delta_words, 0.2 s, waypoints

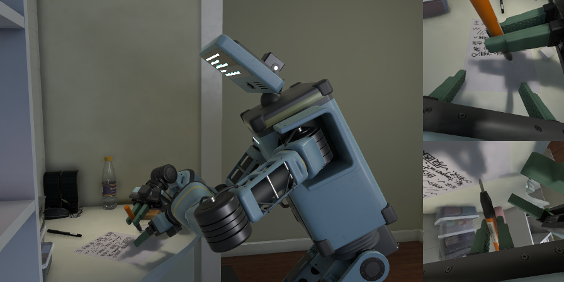R -242 395 1132, -37 51 -78, 90 0 -43, 14. L -189 441 1116, -65 66 38, 50 0 86, 96. Base. Camera 506, 0 13 99, 100 0 0

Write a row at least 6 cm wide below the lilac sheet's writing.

R left 12 down 9 away 4 cw 2 close 14 L left 10 down 9 away 6 tipaway 1 ccw 1 tipleft 2 B500500500
